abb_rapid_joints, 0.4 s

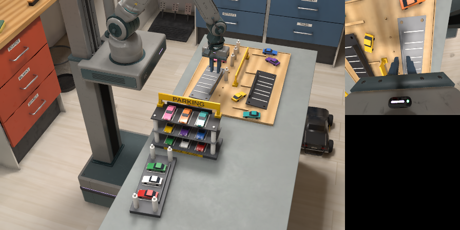R joints 11 31 24 126 -28 27 -50, 454 67 927, 1 0 -100, -100 8 -1, 20. Torso joints 589. Base. Camera 801 -1412 2041, -26 69 -67, 95 32 -4
MoveAbsJ [11.1,31.3,24.2,126.3,-27.8,26.9,-50.3], vmax, fine, tool0;
g_MoveTo 20.0;
Set_torso [588.9];
Set_base [0.0,0.0,0.0];

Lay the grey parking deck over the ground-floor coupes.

MoveAbsJ [5.0,36.1,19.8,125.4,-31.2,22.4,-45.0], vmax, fine, tool0;
Set_base [0.0,-0.1,0.0];
